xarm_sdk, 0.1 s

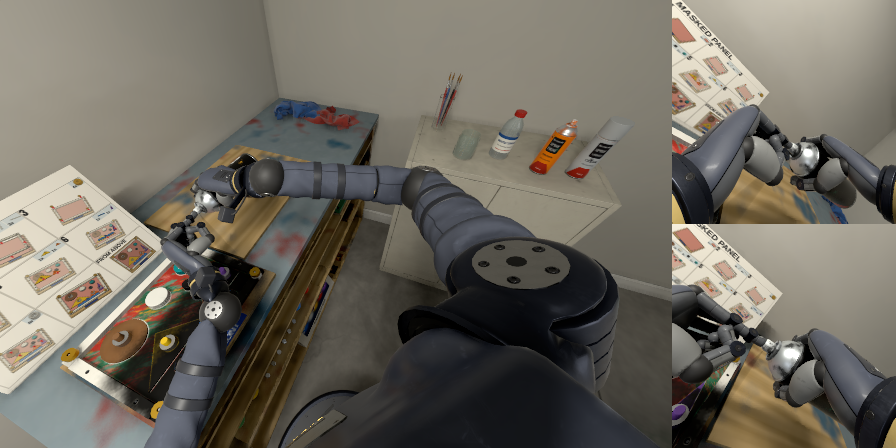R 638 -97 1073, 41 20 -89, 78 43 46, 32, tips 12 24 122, 19 75 124, 4 65 124, -12 70 121, -28 102 103. L 595 -47 1097, 76 -65 9, -61 -75 -25, 0, tips 21 -44 81, 17 -50 125, 6 -43 75, -10 -40 66, -22 -39 60. Base. Head -40 49. Camera 110 -50 1498, 50 -42 -75, -64 -77 0
right.set_servo_cartesian([638.3, -96.9, 1073.3, 152.7, 1.3, 118.4])
right.set_gripper_position(282)
right.move_thumb(11.8, 23.6, 122.1)
right.move_index(19.2, 75.4, 124.2)
right.move_middle(3.6, 65.4, 124.1)
right.move_ring(-12.2, 70.2, 121.1)
right.move_little(-28.0, 102.5, 103.2)
left.set_servo_cartesian([594.7, -47.3, 1097.1, -69.7, -74.7, -150.1])
left.set_gripper_position(0)
left.move_thumb(21.0, -44.0, 80.5)
left.move_index(16.8, -50.4, 125.2)
left.move_middle(6.1, -43.5, 74.5)
left.move_ring(-9.9, -40.2, 66.0)
left.move_little(-22.5, -39.0, 59.6)
base.move(0.0, 0.0, 0.0)
head.move(-40.1, 49.0)

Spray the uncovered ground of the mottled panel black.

right.set_servo_cartesian([633.1, -89.6, 1075.7, 152.4, 2.1, 119.3])
right.set_gripper_position(147)
right.move_thumb(17.2, 49.1, 115.2)
right.move_index(20.6, 59.8, 122.0)
right.move_middle(4.2, 61.3, 122.1)
right.move_ring(-12.0, 67.2, 120.4)
right.move_little(-27.9, 102.5, 103.1)
left.set_servo_cartesian([597.5, -52.9, 1095.7, -70.8, -74.8, -149.5])
left.move_thumb(21.6, -44.1, 80.7)
left.move_index(15.8, -56.2, 126.1)
left.move_middle(6.1, -43.7, 74.5)
left.move_ring(-9.9, -40.2, 65.9)
left.move_little(-22.4, -38.7, 59.8)
head.move(-40.2, 49.0)
